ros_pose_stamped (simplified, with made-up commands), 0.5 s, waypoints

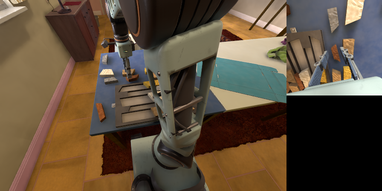R 451 133 874, -1 -1 -100, 99 16 -1, 49. Base. Camera -8 122 1252, 58 -10 -81, -18 -98 0
pose: {position: {x: 0.4506, y: 0.1326, z: 0.8735}, orientation: {x: -0.648, y: -0.762, z: 0.006, w: 0.000}}
gripper: {position: 0.0487}
base: {forward: 0.0000, left: 0.0000, turn_left: 0.000}

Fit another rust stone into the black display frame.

pose: {position: {x: 0.4504, y: 0.1329, z: 0.8708}, orientation: {x: -0.649, y: -0.761, z: 0.000, w: -0.001}}
